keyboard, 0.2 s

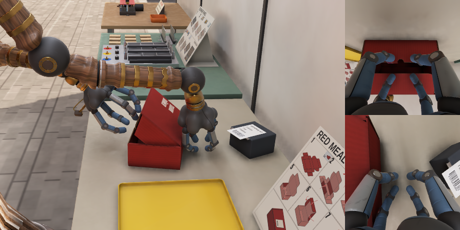R 121 669 1267, 18 92 34, 67 14 -73, 40, tips 0 -30 179, 30 0 179, 0 30 179, -29 0 179. L -133 599 1297, 76 64 -7, -39 54 74, 70, tips 0 43 179, 43 0 179, -2 -46 178, -46 0 179. Base. Camera 705, 1 41 91, 100 -3 0

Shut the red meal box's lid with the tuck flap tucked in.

R> ring 0 -1 1 L> a5 f11 j3 z2 middle 1 0 1 ring 1 0 0
